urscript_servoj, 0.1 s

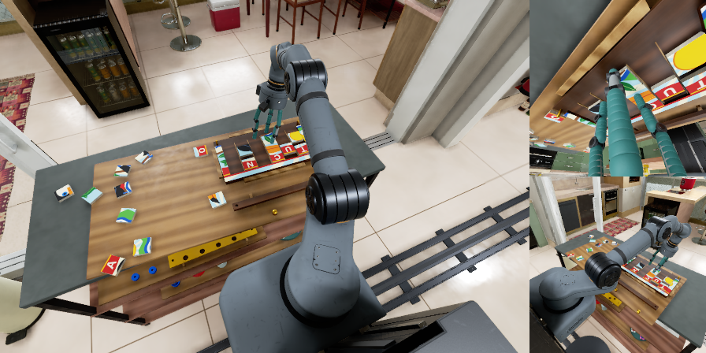R joints 38 -25 66 49 -13 90 -38, 638 -130 54, -12 26 -96, -12 -96 -25, 66. Torso joints 824. Base. Camera 6 140 767, 52 -22 -82, -39 -92 0
servoj([0.6628, -0.4388, 1.1584, 0.8523, -0.2249, 1.5747, -0.6702])
rq_move(123)
set_torso([0.824])
set_base([0.000, 0.000, 0.0000])

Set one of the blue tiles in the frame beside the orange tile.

servoj([0.6218, -0.3902, 1.1696, 0.7935, -0.2563, 1.6410, -0.6912])
